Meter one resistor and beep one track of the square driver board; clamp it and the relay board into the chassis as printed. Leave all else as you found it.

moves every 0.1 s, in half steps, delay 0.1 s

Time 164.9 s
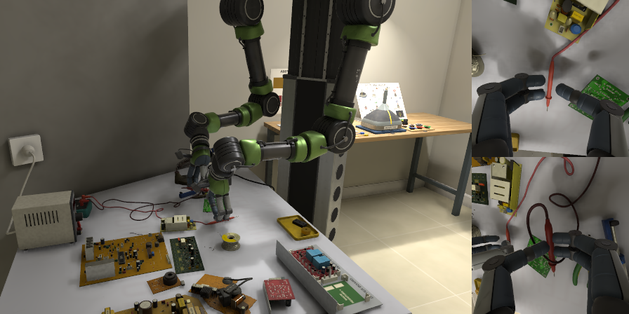C519 R472625524489592463455529585003t500490627i512510630m488510630e531567616 L490635497500600500455500589014t500516629i512485631m488486630e577572516

R547478521460532506500 L502516501
R545478522462532505500 L502514501
R538480521468530504500 L502510501
R532484519474526503500 L502508501
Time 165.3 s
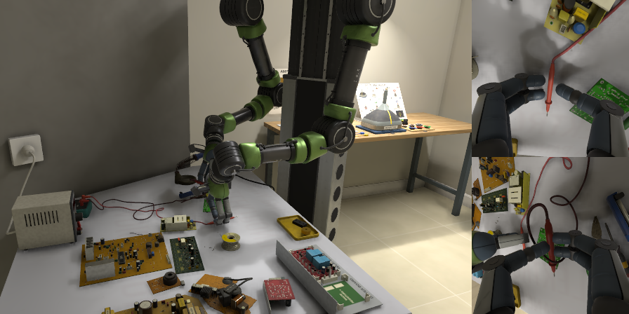C519 R479622527479582447468545583003t500491627i512510630m488511630e541559629 L490638497500600500455500589014t500516629i512485631m488486630e576572516

R520492514 L500504500
L500502500
R505500503496504501500
hold
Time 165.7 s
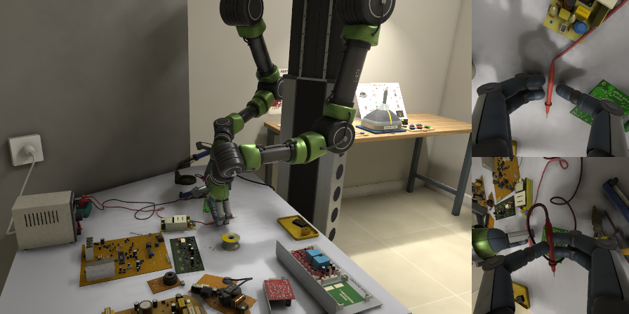C519 R481620529474577442475552582003t500491627i512510630m488511630e541554638 L490639497500600500455500589014t500516629i512485631m488486630e576572516

hold
hold
hold
Lt500496500i500504500m500504500
R500498500 Lt500495500i500505500m500505500
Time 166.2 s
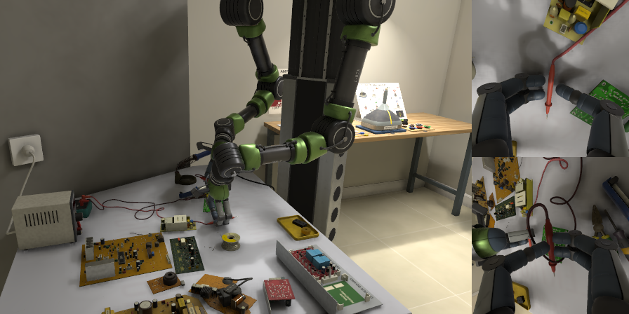C519 R482620529473577442476553581003t500491627i512510630m488511630e540554639 L490639497500600500455500589014t500516629i512485631m488486630e576572516

Lt500495500i500505500m500505500
Lt500495500i500505500m500505500
Lt500495500i500505500m500505500
Lt500495500i500505500m500505500
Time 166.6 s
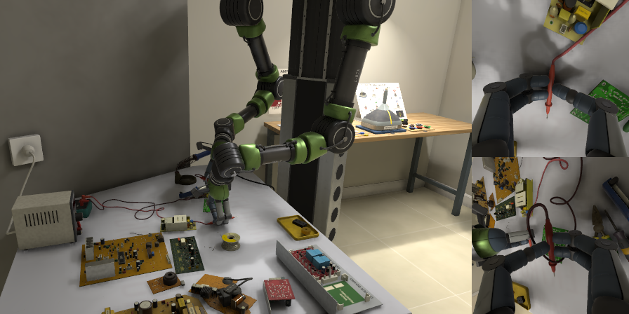C519 R482620529473577442476553581003t500491627i512510630m488511630e540554639 L490639497500600500455500589002t500510629i512491631m488491631e576572516

Lt500500499i500500499m500501500
Lt500494495i500505496m500505496
Lt500492494i500507495m500507495
Lt500495497i500504498m500505497
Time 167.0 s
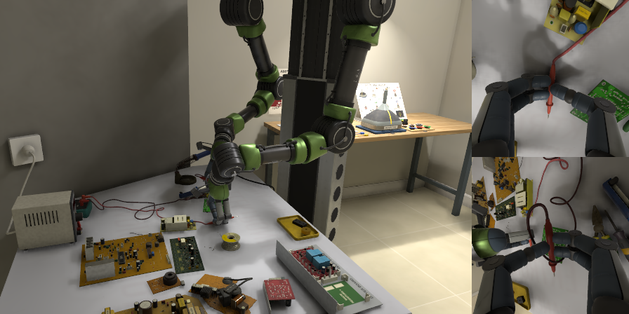C519 R482620529473577442476553581003t500491627i512510630m488511630e540554639 L490639497500600500455500589000t500508629i512492630m488492631e576572516

Lt500494496i500505498m500506496
Lt500493496
Lm500507496
hold
Lt500492495i500506497m500508495
hold
Lt500491494i500507496m500509494
hold
L502498501t500490494i500508496m500510494
L502496501
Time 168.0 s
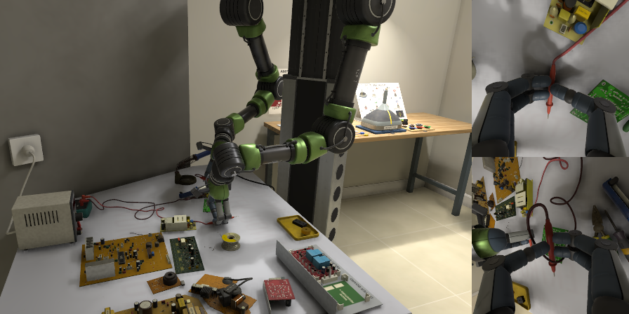C519 R482620529473577442476553581003t500491627i512510630m488511630e540554639 L490639497500600500455500589000t500508629i512492630m488492631e576572516

L502490500t500489493m500510493
L500484500
L500476500t500488491i500509495m500511492
L499470502500496498500
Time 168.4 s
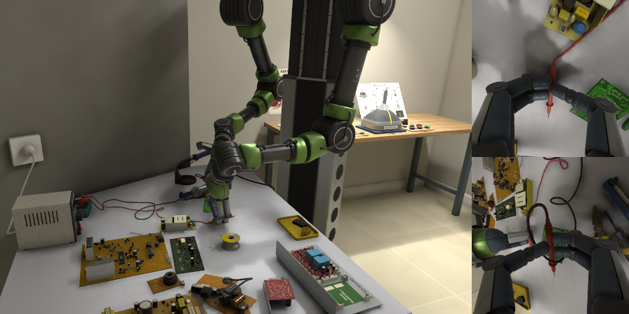C519 R482620529473577442476553581003t500491627i512510630m488511630e540554639 L490638497500600500455500589000t500509629i512493630m488492631e576572516

L498472507501486498500t500487491i500510495m500512492
L495480512505472495500
L492490517506460492500t500486490i500510494m500513491
L490496519508454492500
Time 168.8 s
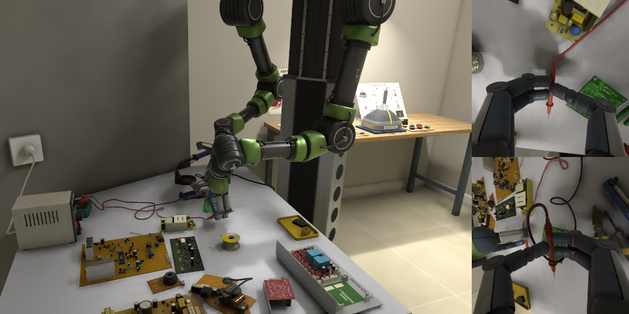C519 R482620529473577442476553581003t500491627i512510630m488511630e540554639 L490634497501600501450500586000t500509629i512493630m488493631e577573516

L489498521510452491500t500485489i500511494
L489500521510450491500
L489500521510450491500
L491500521508450492500
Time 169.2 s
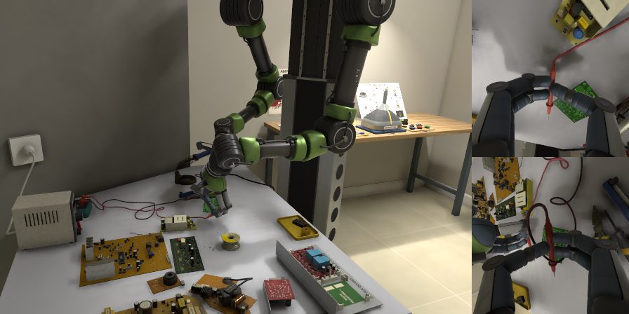C519 R482620529473577442476553581003t500491627i512510630m488511630e540554639 L488633501505600506430499571000t500509629i512493630m488493631e577573517

L490502519508454492500
L492506517507460494500
L494514510505472495500
L500520506
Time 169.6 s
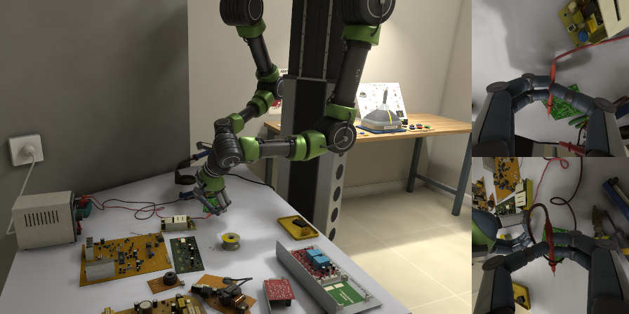C519 R482620529473577442476553581003t500491627i512510630m488511630e540554639 L486634504507599513414500551000t500509629i512493630m488493631e578573518

L500520502
L500516502
hold
L500504500
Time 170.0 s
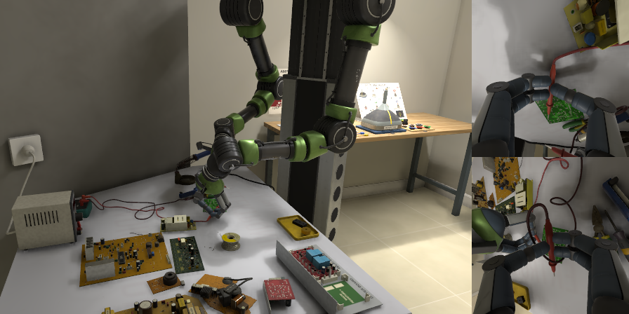C519 R482620529473577442476553581003t500491627i512510630m488511630e540554639 L486637504508599514411501545000t500509629i512493630m488493631e578573518

hold
L502500500
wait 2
Lt500492495i500506497m500507495
Lt500499500i500501500m500501500
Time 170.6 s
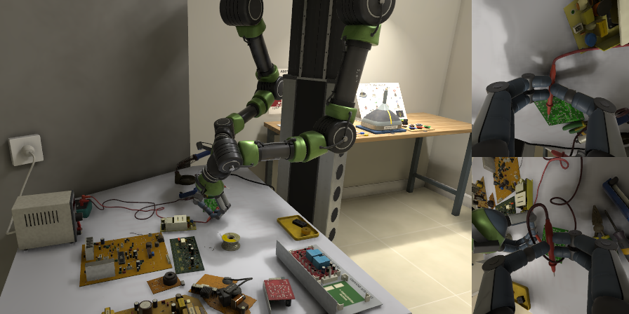C519 R482620529473577442476553581003t500491627i512510630m488511630e540554639 L486638504508599514411501545000t500509629i512493630m488493631e578573518

Lt500502500i500499500m500498500
Lt500503500i500497500m500497500
L502504501499500502500t500505500i500495500m500495500
L500508502497500503500t500505500i500494500m500494500
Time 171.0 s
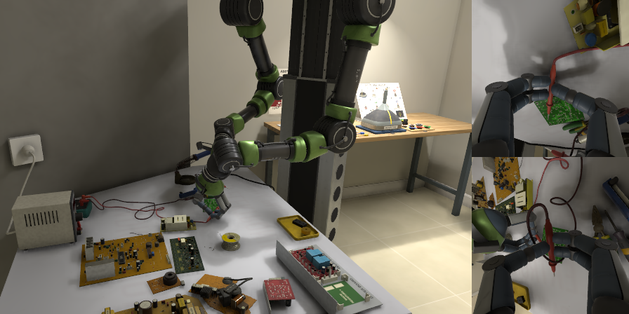C519 R482620529473577442476553581003t500491627i512510630m488511630e540554639 L486637504508599514411501545003t500511629i512491630m488491631e578573518

L501510504m500496500
L501508504
L502506501498500500500
hold
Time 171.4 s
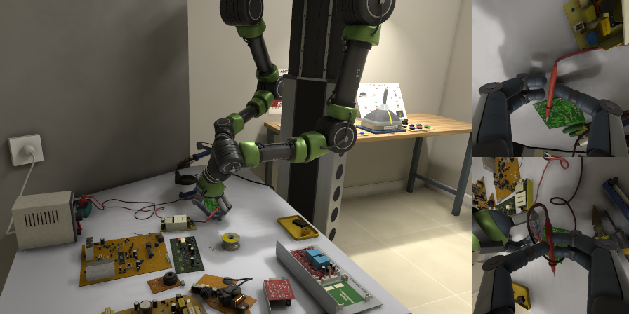C519 R482620529473577442476553581003t500491627i512510630m488511630e540554639 L486639505507599513411500545011t500515629i512486630m488486631e579573518

hold
hold
Lt500500501
Lt500496501i500505501m500505500
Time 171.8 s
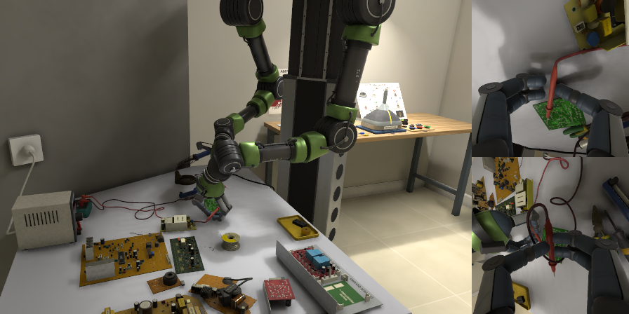C519 R482620529473577442476553581003t500491627i512510630m488511630e540554639 L486639505507599512411500545012t500515629i512486630m488486631e579573518

Li500505500
Lt500501500i500505500m500505500
Li500506500m500501500
Lt500502499
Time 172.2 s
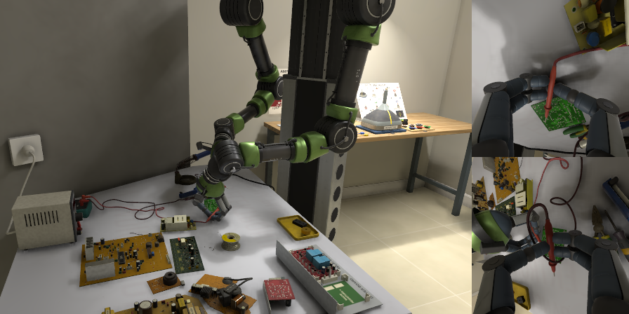C519 R482620529473577442476553581003t500491627i512510630m488511630e540554639 L486639505507599512411500545006t500514630i512491631m488490631e579573518

Lt500496498i500501499m500502499
Lt500488493i500505495m500508495
Lt500482488i500510492m500513492
Lt500482487i500513491m500515491
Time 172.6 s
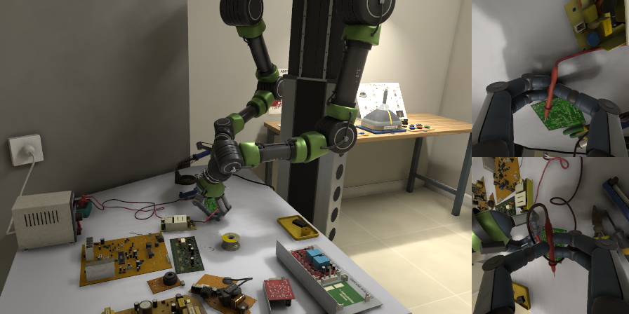C519 R482620529473577442476553581003t500491627i512510630m488511630e540554639 L486639505507599512411500545003t500512628i512493630m488491630e579573518

Lt500484489m500515491
Li500514491
hold
Lt500485490
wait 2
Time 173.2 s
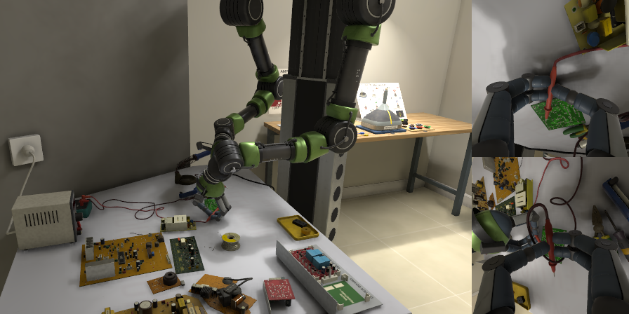C519 R482620529473577442476553581003t500491627i512510630m488511630e540554639 L486639505507599512411500545001t500510627i512493630m488492630e579573518

L500494502
L500490502
L500480502
L502472500
L502464500t500486491m500515490
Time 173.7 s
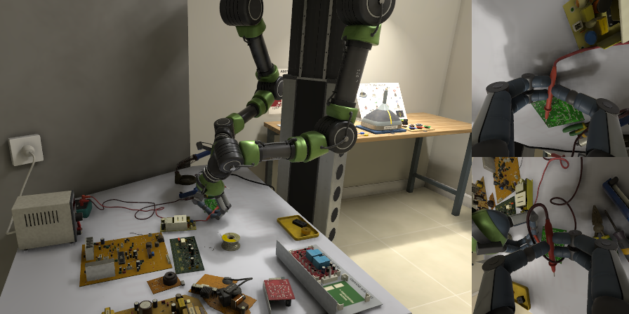C519 R482620529473577442476553581003t500491627i512510630m488511630e540554639 L486638505507599512411500545001t500510627i512493630m488492630e579573518

L502464500
L502472500
hold
hold
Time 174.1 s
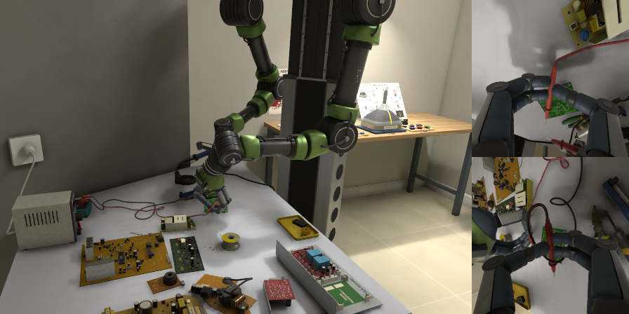C519 R482620529473577442476553581003t500491627i512510630m488511630e540554639 L486633505507599512411500545001t500510627i512493630m488492630e579573518

hold
hold
hold
L500496502498500507500
L502494501497502513500
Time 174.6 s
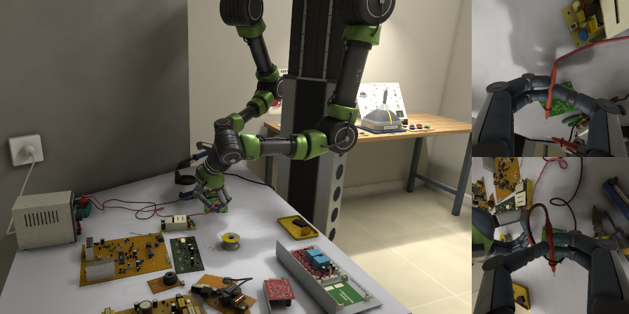C519 R482620529473577442476553581003t500491627i512510630m488511630e540554639 L486632505507599512411500545001t500510627i512493630m488492630e579573518

L505490503494502524500
L507488502492504535500
L509484502488504542500t500486492i500514490
L509482502487506547500
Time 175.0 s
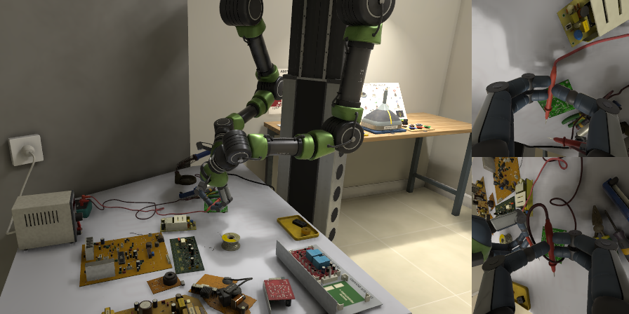C519 R481620529473577442476553581003t500491627i512510630m488511630e540554639 L486631505494599509412490547001t500510627i512493630m488492630e585574520

L509480504488506549500
L509482502488506549500
L509482502488504549500
L509482502488504549500
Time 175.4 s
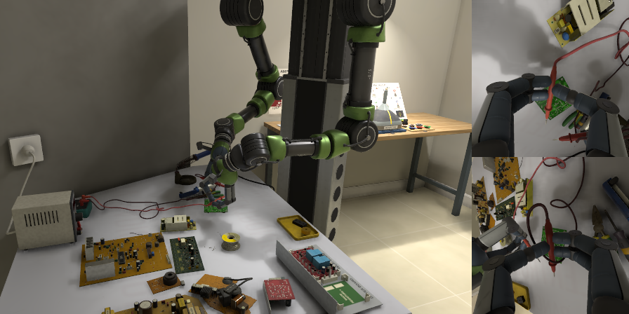C519 R482620529473577442476553581003t500491627i512510630m488511630e540554639 L487628505469595503419472551001t500511627i512493629m488492630e597574525

L509482502488504549500
L509484502488504549500
L508484500488504549500
R500500500498500500500 L508484500488504549500
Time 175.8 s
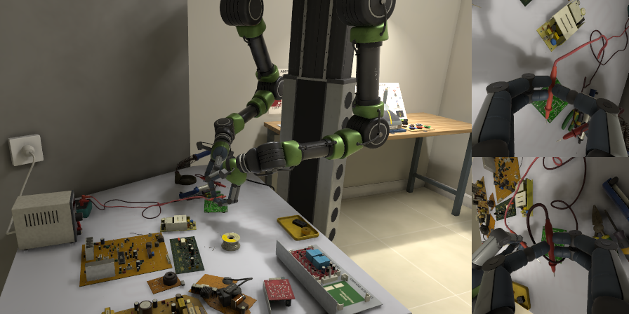C519 R482620529473577442476553581003t500491627i512510630m488511630e540554639 L487625505446584498429456555001t500511627i512493629m488492630e607572529

R498500492495500505500 L506484500488504549500t500486492m500515489
R494502483490502509500 L506484500486504549500
R488504470482506517500 L506486500487504547500
R484506461474508521500 L504486499487504545500
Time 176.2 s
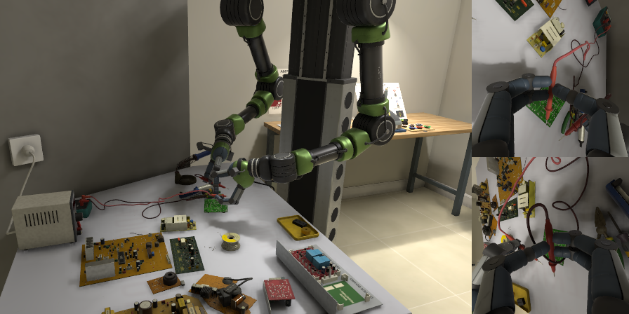C519 R481620527471574440475555580003t500491627i512510630m488511630e539554639 L488622505426567495444443560001t500511628i512493629m488492629e613570533

R482516461475510523500 L504488499488504542500
R483524467480510519500 L504488499488504542500
R486530479487508514500 L504496499489504538500
R491528488 L502506500491502531500
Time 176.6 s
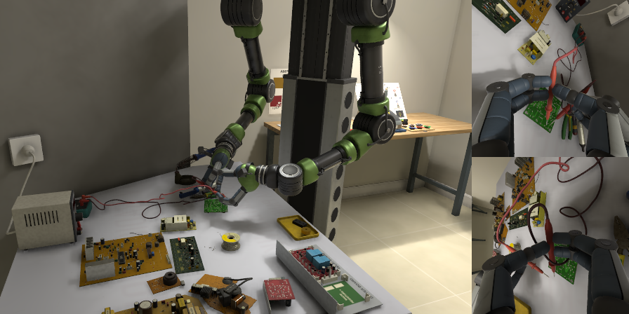C519 R478622521461562433472562574003t500491627i512510630m488511630e529557640 L488620506413549493459436565001t500511628i512493629m488492629e614570535

R495520495 L502514500495502520500
L502518500
R500504500 L502516500
hold
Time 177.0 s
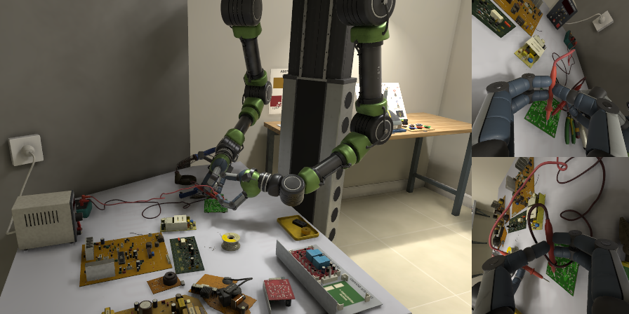C519 R477625520458560432471562573003t500491627i512510630m488511630e526559639 L488622505408539493467434567001t500511628i512493629m488492629e612571534

hold
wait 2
R502502500 L500502500
R501506498 L500506498
R501508498 L501510498
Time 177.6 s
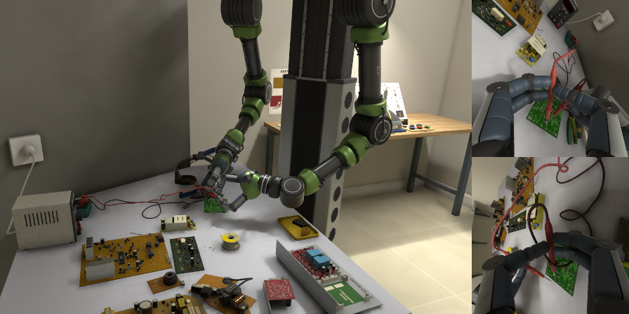C519 R477626520458560432471562573003t500491627i512510630m488511630e526559639 L488623505408539493467434567001t500511628i512493629m488492629e611571534

R501508496 L501512496
L501512498
R501502498 L501510498
R502502500
